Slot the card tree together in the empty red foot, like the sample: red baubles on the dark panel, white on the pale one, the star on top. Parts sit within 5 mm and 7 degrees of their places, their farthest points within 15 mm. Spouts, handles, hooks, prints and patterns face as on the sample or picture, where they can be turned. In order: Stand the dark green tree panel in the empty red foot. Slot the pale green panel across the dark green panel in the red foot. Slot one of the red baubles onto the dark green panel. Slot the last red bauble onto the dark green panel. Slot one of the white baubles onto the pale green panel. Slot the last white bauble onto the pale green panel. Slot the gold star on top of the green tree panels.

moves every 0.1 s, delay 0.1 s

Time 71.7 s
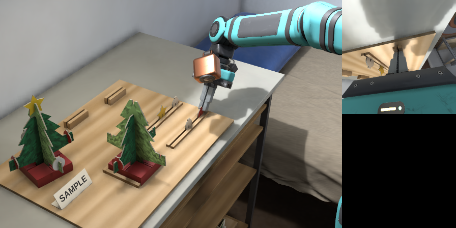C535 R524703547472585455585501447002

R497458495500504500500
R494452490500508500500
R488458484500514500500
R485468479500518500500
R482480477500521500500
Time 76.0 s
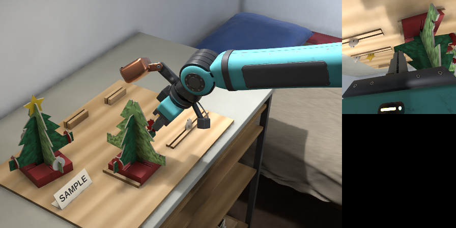C535 R491686502455585527447499415002

R502517500498500502500
R501516499
R501512499
hold
R500501499500500498500
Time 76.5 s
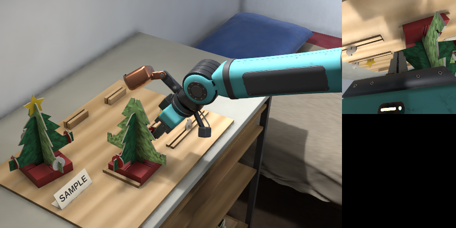C535 R491692502452584526447496416002

R500499499501500497500
R500497498502500497500
R500495498502500498500
hold
hold
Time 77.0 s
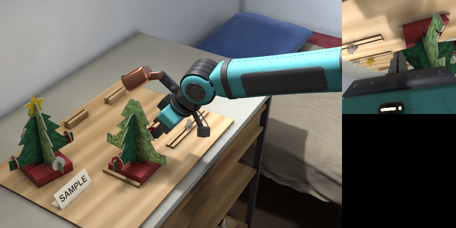C535 R491691501455585528447500415002

hold
R501498500501500500500
hold
hold
R501499500500500500500
R501499500500500500522
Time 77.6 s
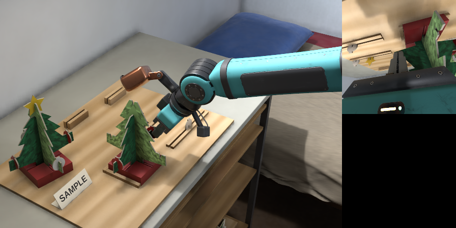C535 R491691501455585528447500415002

hold
hold
hold
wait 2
R506489496
R511479494500499500500
